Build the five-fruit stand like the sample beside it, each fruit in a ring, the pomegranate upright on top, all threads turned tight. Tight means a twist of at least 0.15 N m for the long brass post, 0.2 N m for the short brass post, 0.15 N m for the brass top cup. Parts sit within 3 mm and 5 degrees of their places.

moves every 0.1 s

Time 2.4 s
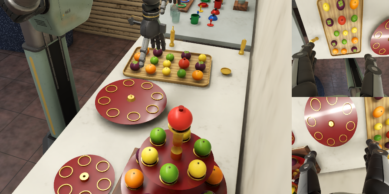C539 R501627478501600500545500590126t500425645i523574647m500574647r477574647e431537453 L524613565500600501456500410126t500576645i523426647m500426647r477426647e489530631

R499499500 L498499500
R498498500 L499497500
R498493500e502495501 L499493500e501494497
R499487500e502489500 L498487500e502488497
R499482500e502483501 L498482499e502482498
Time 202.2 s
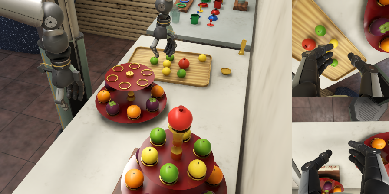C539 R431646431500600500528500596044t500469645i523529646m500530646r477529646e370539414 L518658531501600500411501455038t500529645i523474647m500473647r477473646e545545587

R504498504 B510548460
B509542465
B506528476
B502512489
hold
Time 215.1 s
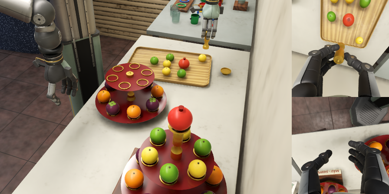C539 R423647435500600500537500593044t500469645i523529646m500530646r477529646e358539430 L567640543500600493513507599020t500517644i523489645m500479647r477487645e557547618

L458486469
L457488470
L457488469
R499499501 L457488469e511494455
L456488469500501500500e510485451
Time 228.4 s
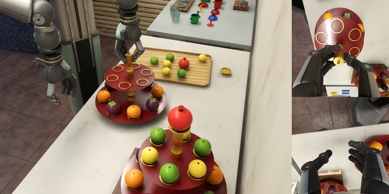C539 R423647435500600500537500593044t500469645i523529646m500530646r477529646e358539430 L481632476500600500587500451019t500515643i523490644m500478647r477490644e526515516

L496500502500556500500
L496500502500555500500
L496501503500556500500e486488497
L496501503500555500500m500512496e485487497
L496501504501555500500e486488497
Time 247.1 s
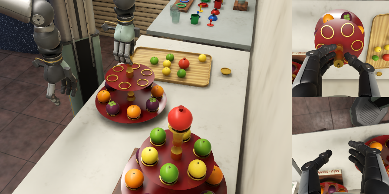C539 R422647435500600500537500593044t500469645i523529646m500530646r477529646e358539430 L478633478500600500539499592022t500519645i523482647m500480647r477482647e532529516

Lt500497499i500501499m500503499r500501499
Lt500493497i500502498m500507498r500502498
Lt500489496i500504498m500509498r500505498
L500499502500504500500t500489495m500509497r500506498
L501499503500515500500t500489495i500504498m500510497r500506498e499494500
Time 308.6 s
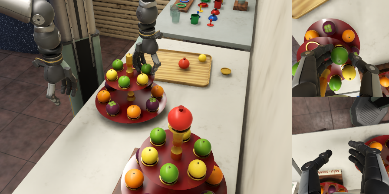C539 R423647435500600500537500593044t500469645i523529646m500530646r477529646e358539430 L497647481500600500575500434046t500531645i523474646m500467647r477474646e544542527

Lm500497500
Lm500500499r500496500
Li500498500m500501500
Lm500501500
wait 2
L500485501
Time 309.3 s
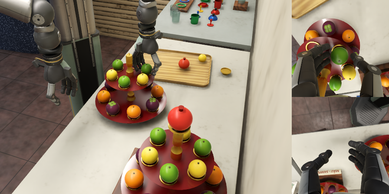C539 R423647435500600500537500593044t500469645i523529646m500530646r477529646e358539430 L497647481500600500575500434055t500536645i523465647m500464647r477465646e544542527

L501472503
L506471508
L511479515500498500500t500501500i500499500r500499500e510481515
L521490526500494500500e518486526
L530500535500491500500e523497536
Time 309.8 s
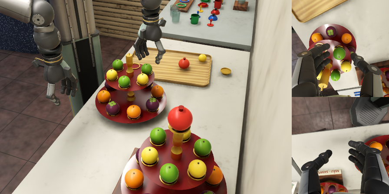C539 R422647435500600500537499593044t500469645i523529646m500530646r477529646e358539430 L501636485500600500577500436055t500537645i523465647m500464647r477465646e549533535

L534508539500488500500t500501500e525505542
L535512541500486500500e524509546
L533515540500485500500e520509545
L532517539500485500500
L532518539500484500500
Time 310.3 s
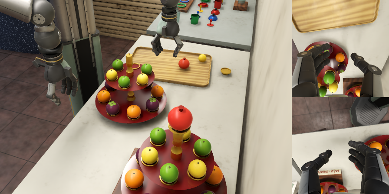C539 R423646435500600500537500593044t500469645i523529646m500530646r477529646e358539430 L521643508500600499591500459055t500537645i523464647m500464647r477464646e561537559

L532519539500483500500
L532519539500482500500
L532519537500482500500
L532520538500482500500e500508544
L531520538500482500500e498505542
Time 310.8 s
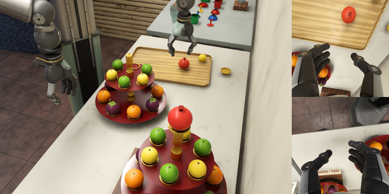C539 R423647435500600500537500593044t500469645i523529646m500530646r477529646e358539430 L537653526500600500599500488056t500537645i523464647m500464647r477464646e564544587

L531520537500482500500
L531521537500483500500
L532521537500484500500e491513537
L532521538500484500500
L531521538500485500500
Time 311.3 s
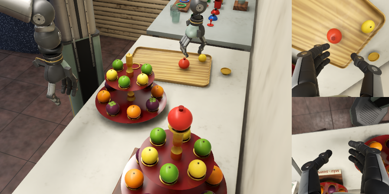C539 R423647435500600500537500593044t500469645i523529646m500530646r477529646e358539430 L554665547499600500598501520056t500537645i523464647m500464647r477464646e560549608

L531521536499486499500
L530520535500488499500
L528518534500490500500
L523513527500493500500
L515508519
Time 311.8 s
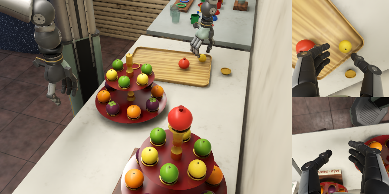C539 R423646435500600500537500593044t500469645i523529646m500530646r477529646e359539430 L571676567499600500590501543056t500537645i523464647m500464647r477464646e557550618

L507503510
hold
hold
L498499499
hold
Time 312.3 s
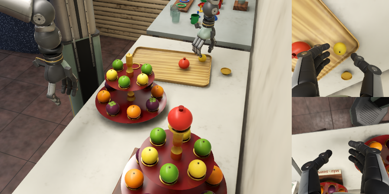C539 R423647435500600500537500593044t500469645i523529646m500530646r477529646e359539430 L573677570500600500590500543056t500537645i523464647m500464647r477464646e556550618

hold
L498499500
L498499499
hold
hold
hold
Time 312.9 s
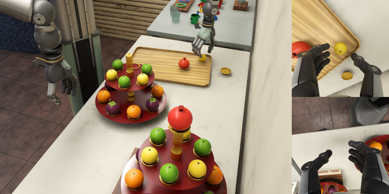C539 R423647435500600500537500593044t500469645i523529646m500530646r477529646e359539430 L573677569500600500590500543056t500537645i523464647m500464647r477464646e556550618

L498510502
L498521503t500498500i500502500m500502500r500501500
L498522503t500495500i500505500m500505500r500505500
L499515501t500491500i500509500m500509500r500508500
L499508500t500489500i500511500m500511500r500511500
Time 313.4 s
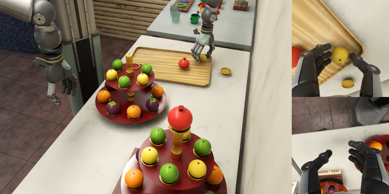C539 R423647435500600500537500593044t500469645i523529646m500530646r477529646e359539430 L573686570500600500590500543045t500532645i523470647m500470647r477469646e558553614

Lt500488500i500512500m500512500r500512500
Li500512500m500512500r500512500
Lt500499499i500499500m500502499r500499500
L499497500t500496499i500498500m500504498r500497500
L497485499t500496498i500496499
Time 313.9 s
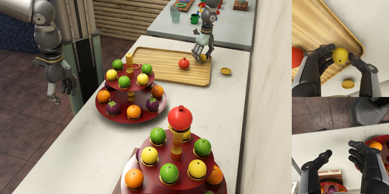C539 R423646435500600500537500593044t500469645i523529646m500530646r477529646e359539430 L573686570500600500590500543039t500529645i523477647m500473647r477477647e558554613

L494471497500501499500t500492498i500502499m500507498r500502499
L484466489500506499500
L474466480500512500500t500494499m500508499
L468470474500516500500r500501500
L465475471500518500500
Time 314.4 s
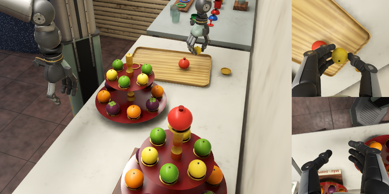C539 R423646436500600500537500593044t500469645i523529646m500530646r477529646e359539430 L561669560500600499597500525037t500527645i523479646m500472648r477478646e556549619

L466481472500518500500
L467484474500518500500
L468486475500518500500
L469487476500518500500e509500471
L470488476500518500500e509499468
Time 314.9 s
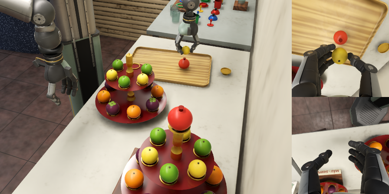C539 R423647436500600500537500593044t500469645i523529646m500530646r477529646e359539430 L544661546500600499600500491037t500526645i523479646m500472648r477478646e560550608

L471488476500518500500e508499466
L471489477500518500500
L471490477500519500500
L471490477500519500500
L471490478500518500500
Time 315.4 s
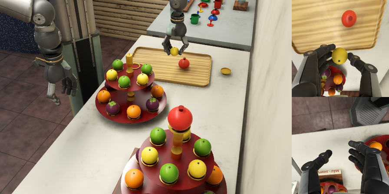C539 R423647435500600500537500593044t500469645i523529646m500530646r477529646e358539430 L529656533500600499590500457037t500526645i523479646m500472648r477478646e564549590

L471490477500518500500
L471490477500518500500
L470490477500518500500
L470490476500518499500e493495451
L470490476500518499500
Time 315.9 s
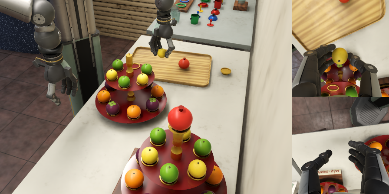C539 R423646435500600500537500593044t500469645i523529646m500530646r477529646e358539430 L513651519501600499570499429037t500526645i523479646m500472648r477478646e563549567

L469489475500518500500
L468488474500518500500e484487451
L465487472500519500500e480481447
L463485471500518500500e475485449
L462484470500517500500e473487454
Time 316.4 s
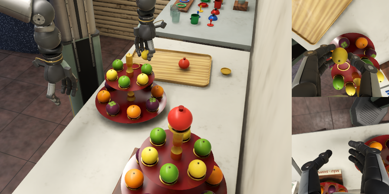C539 R423646435500600500537500593044t500469645i523529646m500530646r477529646e358539430 L494644503500600500542499409037t500526645i523479646m500472648r477478646e553542539

L467485474500513500500e472481460
L473486479500509500500e475480469
L483490487e484487482
L491493494
L497497500
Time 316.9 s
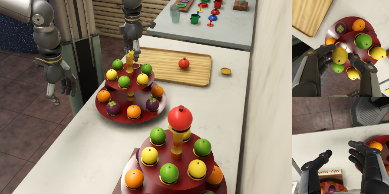C539 R422647435500600500537500593044t500469645i523529646m500530646r477529646e358539430 L484639494501600500532500405037t500526645i523479646m500472648r477478646e542534525

L500499501
hold
hold
hold
hold
L501499502
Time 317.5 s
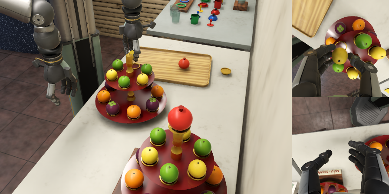C539 R422647435500600500537500593044t500469645i523529646m500530646r477529646e358539430 L484639494500600500532500405037t500526645i523479646m500472648r477478646e542534525

L502500503
L502500503
hold
hold
L500509499t500496499m500509497
